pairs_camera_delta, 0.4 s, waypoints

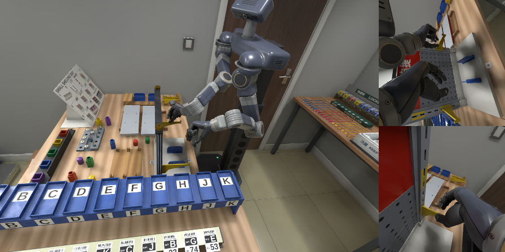R -112 -39 1062, -51 66 55, -19 -71 68, 17, tips 15 31 124, 23 63 125, 6 63 125, -10 41 66, -21 38 60. L 11 72 897, -59 79 18, 58 57 -58, 18, tips 15 -30 124, 24 -63 126, 6 -63 125, -9 -40 65, -21 -39 60. Base. Camera 1610, 10 -79 -61

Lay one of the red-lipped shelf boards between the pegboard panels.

R: position x=+10 y=-13 z=-8 rotation rx=+0.1 ry=+0.1 rz=+0.1 grip=+1 thumb thumb_x=+0 thumb_y=+0 thumb_z=+0 index index_x=+0 index_y=+0 index_z=+0 middle middle_x=+1 middle_y=+0 middle_z=+0 ring ring_x=+0 ring_y=+0 ring_z=+0 little little_x=+0 little_y=+0 little_z=+0 | L: position x=-1 y=+0 z=+0 grip=-1 thumb thumb_x=+0 thumb_y=+0 thumb_z=+0 index index_x=+0 index_y=+0 index_z=+0 middle middle_x=-1 middle_y=+0 middle_z=+0 ring ring_x=+0 ring_y=+0 ring_z=+0 little little_x=+0 little_y=+1 little_z=+0 | base forward=+0 left=+0 turn_left=+0.0
